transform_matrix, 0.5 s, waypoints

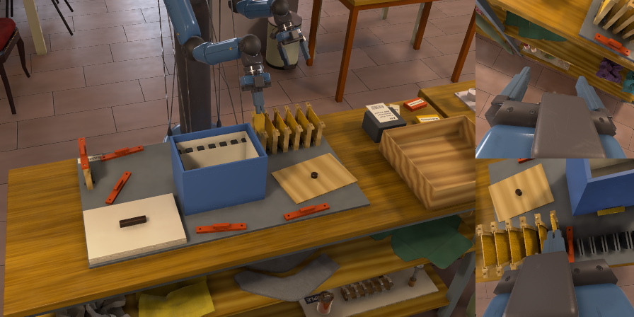R 652 -147 177, 57 -15 -81, -25 -97 0, 2. L 392 216 142, 64 0 -77, 0 -100 0, 94. Base. Camera 1832 -1006 1200, -64 42 -65, 53 85 2
right matrix: 0.783 -0.253 0.567 0.652 -0.203 -0.967 -0.151 -0.147 0.587 0.003 -0.809 0.177; gripper: 0.002
left matrix: 0.766 0.000 0.643 0.392 0.000 -1.000 0.000 0.216 0.643 0.000 -0.766 0.142; gripper: 0.094
base: 0.000 0.000 0.000

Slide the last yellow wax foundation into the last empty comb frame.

right matrix: 0.783 -0.253 0.568 0.652 -0.203 -0.968 -0.150 -0.147 0.588 0.003 -0.809 0.121; gripper: 0.003
